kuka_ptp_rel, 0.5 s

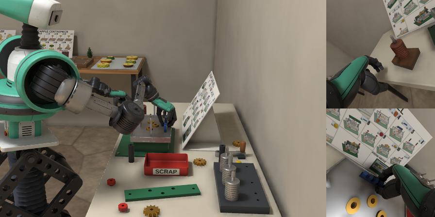R joints 61 10 -62 79 15 -98 85, 583 -31 93, 0 2 -100, 82 -57 -1, 12, tips 15 33 124, 23 60 126, 6 60 125, -10 43 56, -22 42 51. L joints 28 69 -43 100 26 -31 51, 562 358 51, 29 -2 -96, -96 0 -29, 43, tips 15 -17 125, 24 -76 125, 7 -76 125, -10 -40 66, -21 -39 60. Torso joints 264. Base. Camera -229 -1325 692, 50 81 -33, 85 -52 0

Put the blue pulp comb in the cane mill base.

R: PTP_REL {A1 -0.02, A2 0.11, A3 0.05, A4 0.11, A5 0.04, A6 -0.02, A7 -0.04}
R: GRIP(23.9)
R: SET_thumb({thumb_x -0.1, thumb_y -2.4, thumb_z -1.0})
R: SET_index({index_x -0.1, index_y 5.7, index_z -1.5})
R: SET_middle({middle_x -0.2, middle_y 7.5, middle_z 0.3})
R: SET_ring({ring_x 0.2, ring_y -0.9, ring_z 7.2})
R: SET_little({little_x 0.6, little_y -2.2, little_z 6.5})
L: PTP_REL {A1 0.06, A2 -0.07, A3 -0.03, A4 -0.04, A5 0.02, A6 -0.05, A7 -0.06}
L: GRIP(43.6)
